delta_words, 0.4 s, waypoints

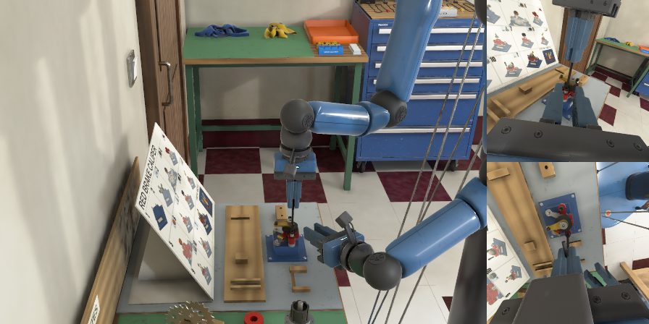R 114 717 1150, 0 100 0, 100 0 -3, 4. L 157 753 1073, -51 17 84, 86 0 51, 20. Base. Camera 881, 0 47 88, 100 1 0

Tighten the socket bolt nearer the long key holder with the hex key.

R right 1 ccw 49 close 4 B500500500
